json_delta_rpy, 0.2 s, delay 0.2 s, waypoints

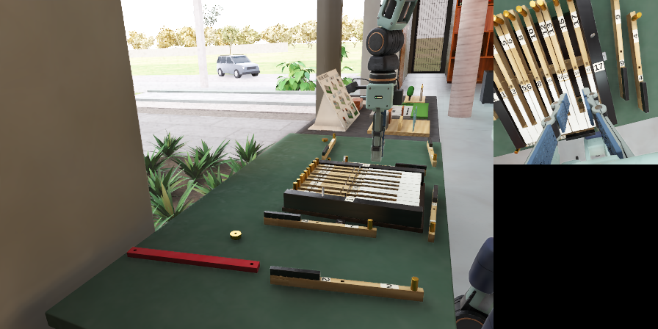R 346 -124 104, 0 0 -100, -2 -100 0, 28. Base. Camera 243 867 405, 42 -85 -32, -90 -43 -5

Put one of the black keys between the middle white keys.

{"arm": {"position": {"x": -6.2, "y": -102.1, "z": -5.5}, "rotation": {"roll": -0.1, "pitch": -0.3, "yaw": 1.4}}, "base": {"forward": 0.2, "left": -0.1, "turn_left": 0.0}}
